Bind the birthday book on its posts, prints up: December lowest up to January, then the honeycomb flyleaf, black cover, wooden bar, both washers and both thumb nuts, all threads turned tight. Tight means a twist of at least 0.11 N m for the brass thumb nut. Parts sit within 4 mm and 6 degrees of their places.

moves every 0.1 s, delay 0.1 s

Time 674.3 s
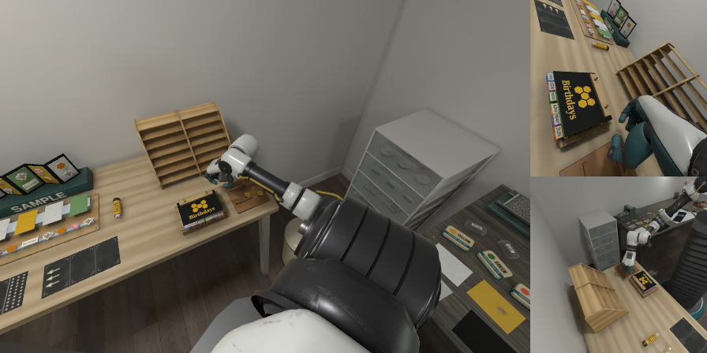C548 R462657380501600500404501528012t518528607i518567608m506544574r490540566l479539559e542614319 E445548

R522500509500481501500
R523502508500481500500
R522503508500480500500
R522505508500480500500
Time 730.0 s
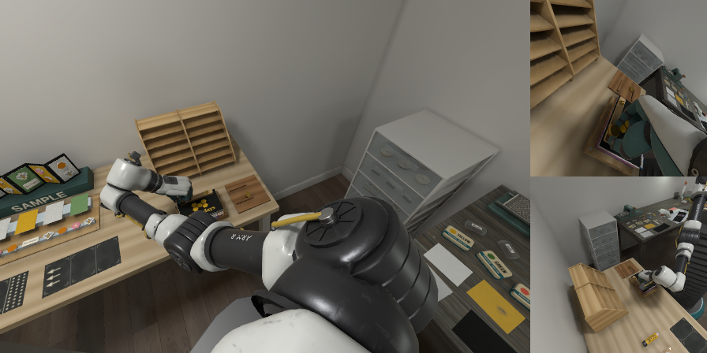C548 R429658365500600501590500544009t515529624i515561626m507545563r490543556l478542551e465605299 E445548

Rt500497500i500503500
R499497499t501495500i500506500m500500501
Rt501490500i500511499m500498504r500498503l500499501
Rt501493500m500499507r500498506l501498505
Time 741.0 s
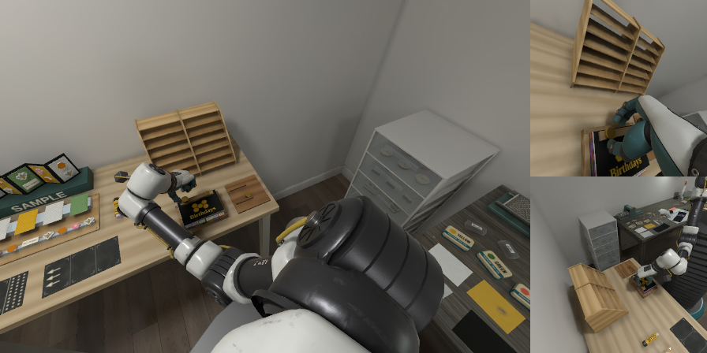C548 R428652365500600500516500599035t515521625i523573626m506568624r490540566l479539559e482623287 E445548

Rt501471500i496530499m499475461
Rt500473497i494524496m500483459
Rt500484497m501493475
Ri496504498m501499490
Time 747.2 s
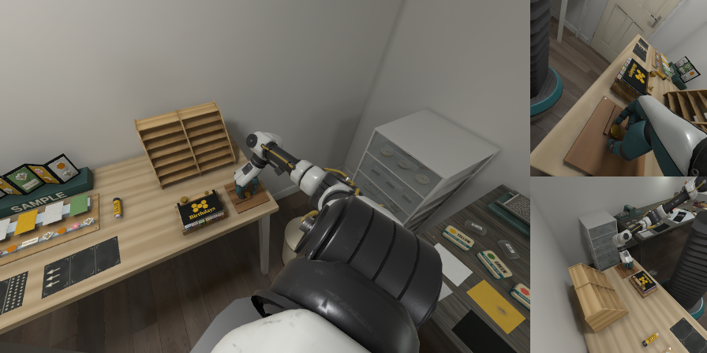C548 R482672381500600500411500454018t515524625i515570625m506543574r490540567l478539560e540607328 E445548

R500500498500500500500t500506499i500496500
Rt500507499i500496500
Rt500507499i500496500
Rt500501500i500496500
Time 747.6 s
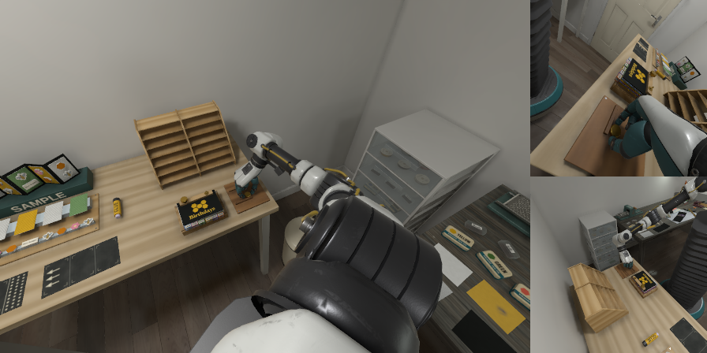C548 R482672381500600500411500454010t515529624i515566625m506543574r490540567l478539560e540607327 E445548

Rt500503499i500496499m500500499r500500499l500500499
Rt501509497i501492497m500500497r500500497l501500497
Rt502514496i502487496
Rm500500497r500500497l501501497
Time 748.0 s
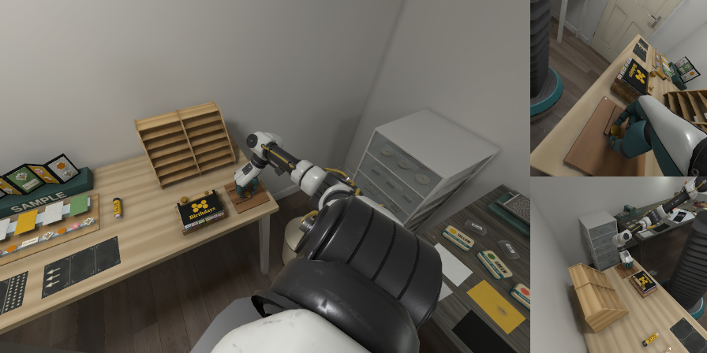C548 R482672381500600500411500454009t515530624i515564625m506544572r490540564l479539558e541607327 E445548

Rm500500497r500500497l501500497
Rm500500497r500500497l501500498
Rt501513496m500500497r500500497l500500498
R500499498
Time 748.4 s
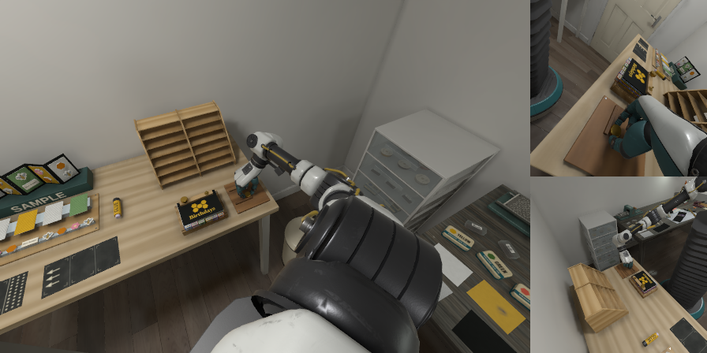C548 R482672381500600500411500454008t515530624i516564625m507544569r490540561l479539555e541607327 E445548

R500497498m500500497r500500497l500500498
R500495499
R499488499m500500497r500501498l500501498
R498478498
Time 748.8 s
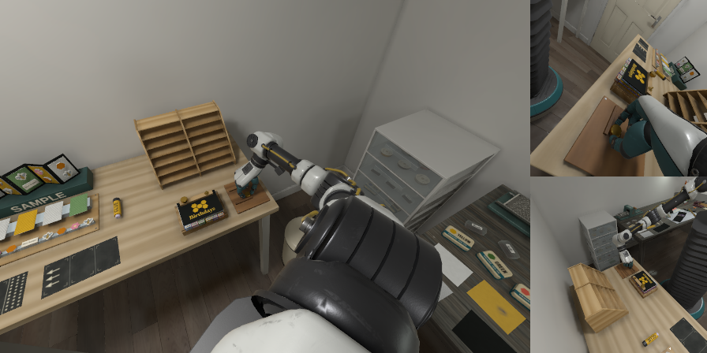C548 R482670380500600500411500454008t515531624i516564625m507544566r491540558l479540553e541606327 E445548

R495466498500498500500t502512497m500501498r499501499
R491456497500495500500
R481457496500491500500m500501498r500501499l500501499
R470467494500486500500
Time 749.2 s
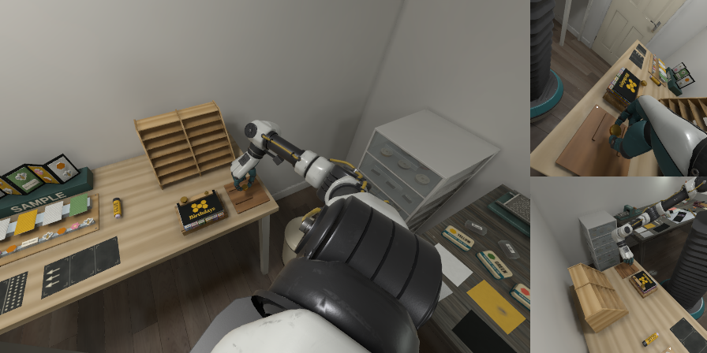C548 R478656380500600500414500449009t515531624i516564625m507545563r490541557l478541552e543601331 E445548

R461479492500482500500
R457488491500480500500r499501499
R456494491500479499500
R457497491500479499500
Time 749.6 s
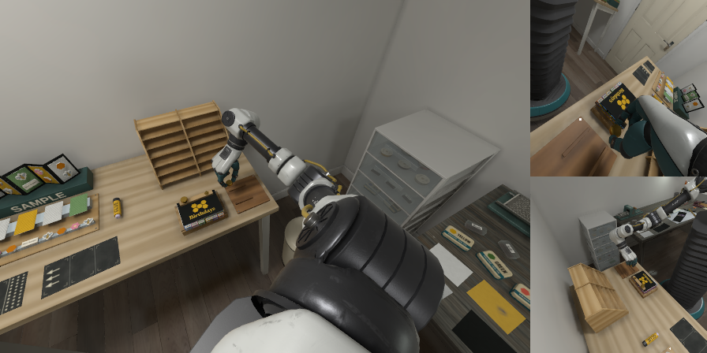C548 R463651377500600500430500428009t515531624i516564625m507545562r490542556l478542551e521606331 E445548

R458498491500480500500
R459498491500480500500
R467497492500484500500
hold
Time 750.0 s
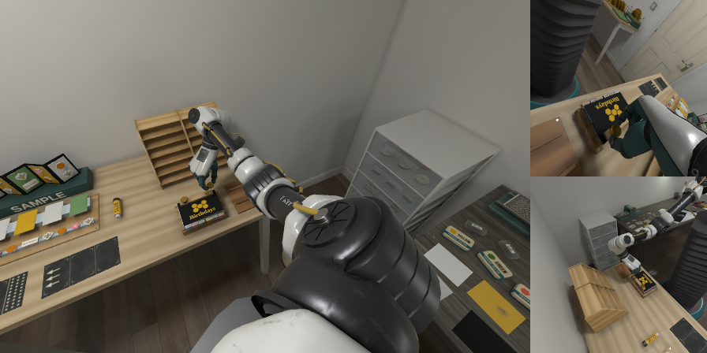C548 R446650374500600499453499412009t515531624i516564625m507545562r490542556l478542551e496601330 E445548

R497498498501498500500
hold
hold
hold
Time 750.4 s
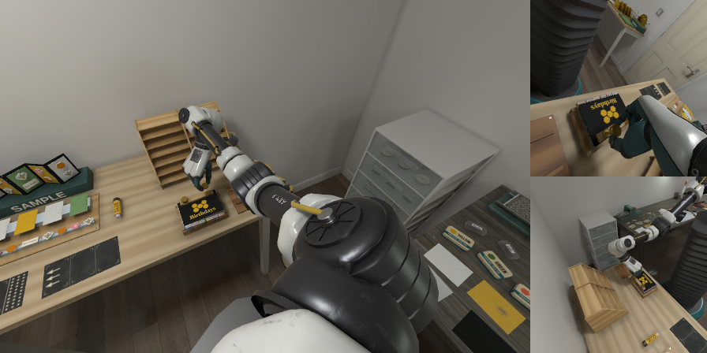C548 R446651374500600500453500412009t515531624i516564625m507545562r490542556l478542551e494600330 E445548

hold
R499499498
R500501497
R500503497
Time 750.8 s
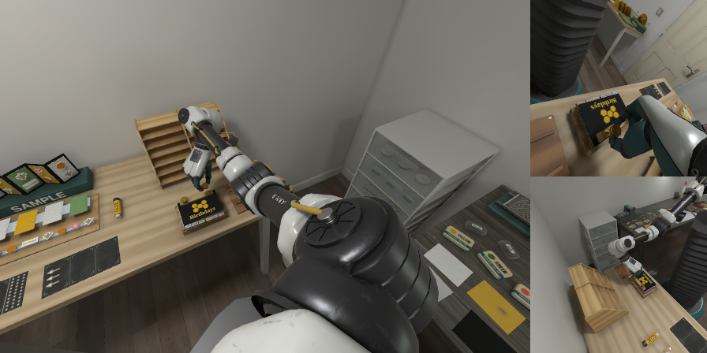C548 R446651374500600500453500412009t515531624i516564625m507545562r490542556l478542551e494600329 E445548

R501504497
R500504498
R500504498
R500504498
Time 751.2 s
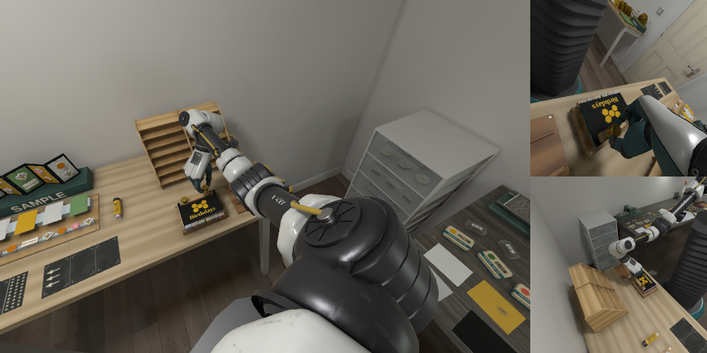C548 R446654374500600500453500412009t515531624i516564625m507545562r490542556l478542551e493601329 E445548

R501504498
R501504498
R501504498
R501504498
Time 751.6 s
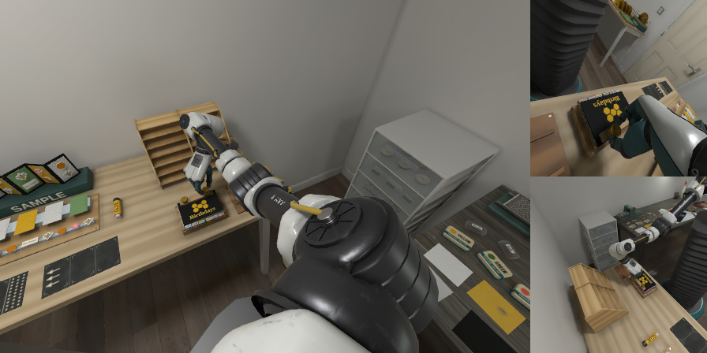C548 R446656374500600500453500412009t515531624i516564625m507545562r490542556l478542551e493601329 E445548

R500503499
R500502498
R500500498
hold
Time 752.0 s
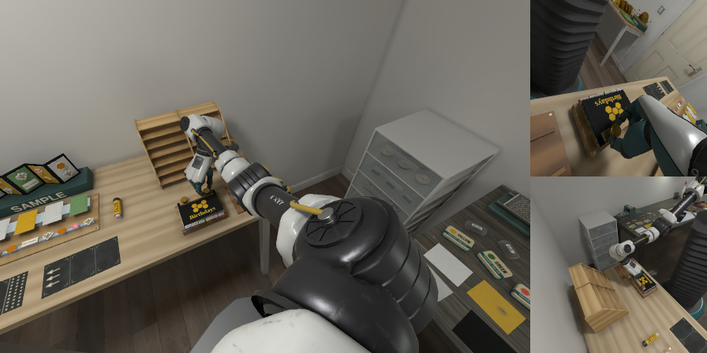C548 R446658374500600500453500412009t515530624i516564625m507545562r490542556l478542551e492600329 E445548

hold
R501499498500508500500t502515496i502486496r500501500
R501499498500517500500t502517495i502485495
R501499499501531500500i502485495
R501499499501542500500
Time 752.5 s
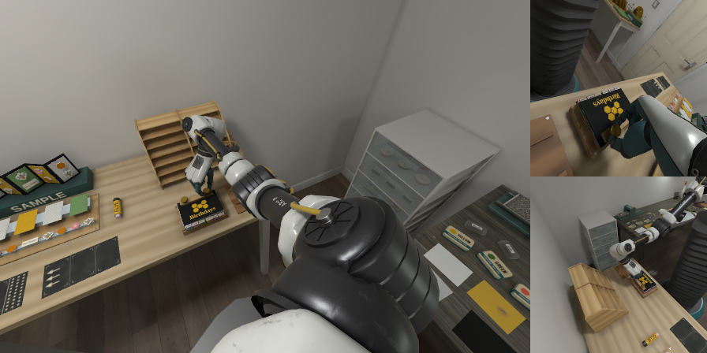C548 R446658374500600500441500419009t515530624i516563625m507545562r490543556l478542551e500606327 E445548

R501499498500550500500
R501499498500554500500
R501499498500555500500
R501499497500556500500
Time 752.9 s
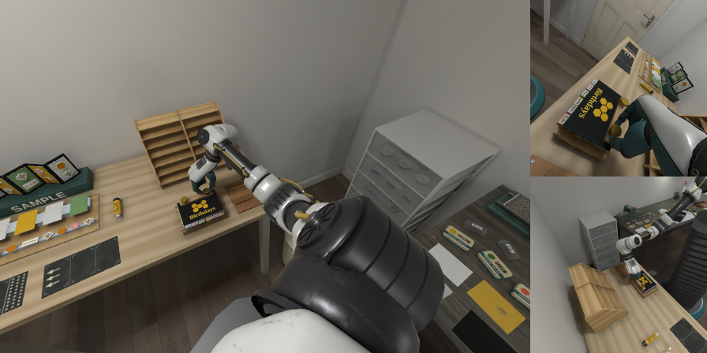C548 R446658374501600500402501483008t515531624i516564625m507545562r490543556l478542551e520616320 E445548

R500499497500556501500
R500499498501556501500
R500499498501558500500
R500499498501558499500
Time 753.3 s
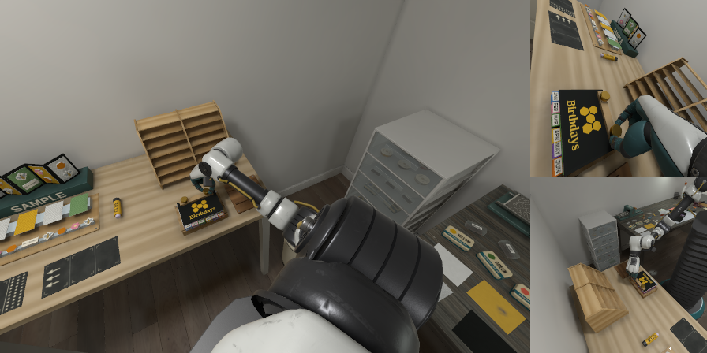C548 R446658374500600499411500546008t514531624i516564625m507545562r490543556l478542551e523625307 E445548

R499499498500559499500
R499499498500560499500
R500499498500561499500
R500498498501561499500
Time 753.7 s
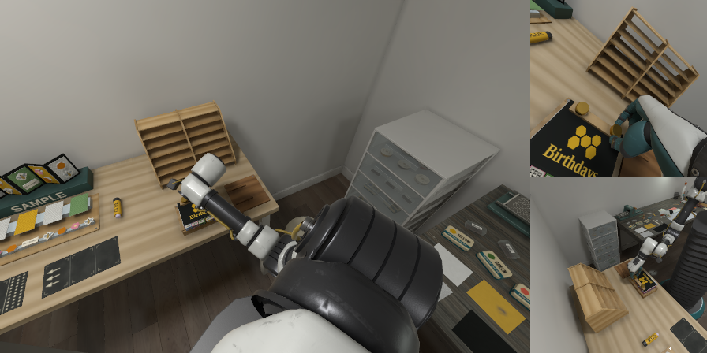C548 R446658374499600499481501598008t514531624i515564625m507545562r490543556l478542551e506629295 E445548

R499499498501561499500
R499499498500561499500
R499498498500562499500
R499498498499561499500
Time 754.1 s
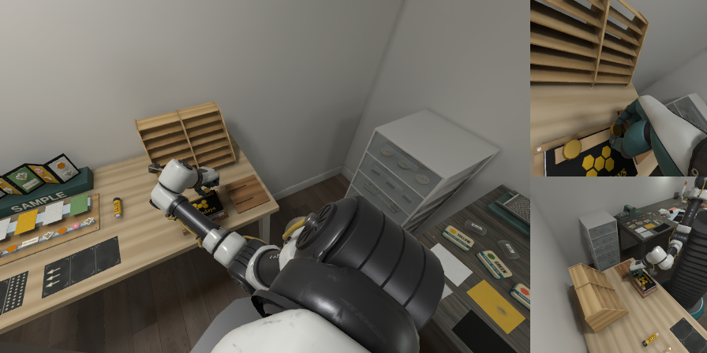C548 R446658374499600500551501586008t514531624i515564625m507545562r490543556l478542551e487622296 E445548

R499498498500557499500
R500498498500539499500
Rt504516495i502484495
hold
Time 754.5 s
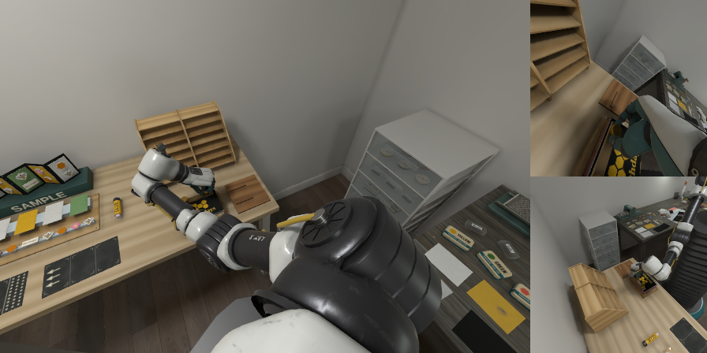C548 R446658374500600501592500539008t514531624i515564625m507545562r490543556l478542551e477612303 E445548

hold
hold
R500498498499496500500t501508498i501492498
R500498498500491500500t499500500i500500501
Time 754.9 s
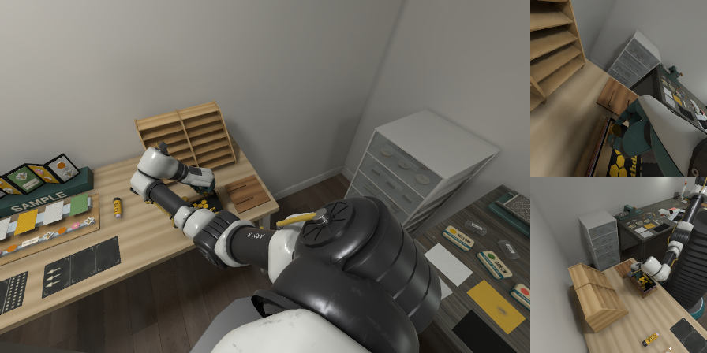C548 R446658374500600500592500539008t516531624i515564625m507545562r490543556l478542551e476612303 E445548

R500498498500479500500t499498500i500502500
R500499498500466500500t499496500i500504500
R501499499500455500500
R501498499500449500500t500497500
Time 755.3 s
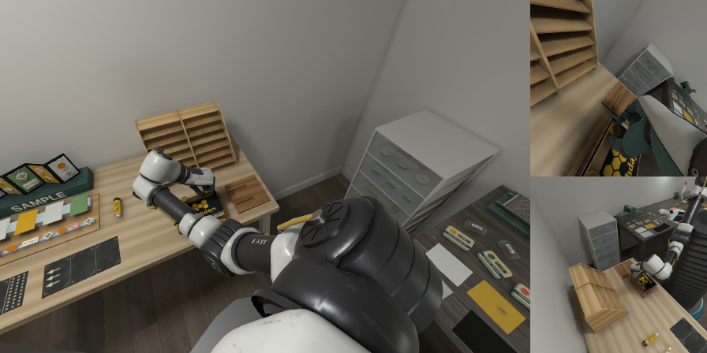C548 R446658373500600499574501567014t516528624i515568625m507545562r490543556l478542551e484620297 E445548

R501497499500446500500t500497500m500499502r500499501l500499501
R501498499501444500500m500499506r500499504l501498503
R501498500501444500500m500498507l501498505
R501498499500445500500t500499500i500501500m500499507r500499507
